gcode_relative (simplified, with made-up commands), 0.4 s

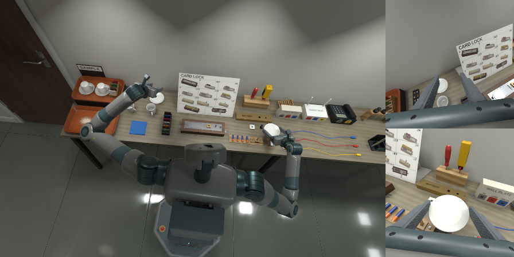R 567 -470 119, 78 24 -57, 30 -96 0, 110. L 625 324 334, 73 -22 -65, -29 -96 0, 60. Base. Camera -245 55 1427, 49 1 -87, 12 -99 6

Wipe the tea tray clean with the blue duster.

T1 G91 G1 X0.0 Y0.0 Z0.0 A0.0 B0.0 C0.0 S99.7
T2 G91 G1 X0.3 Y0.0 Z-0.2
M100 (base) -10.4 93.4 0.5
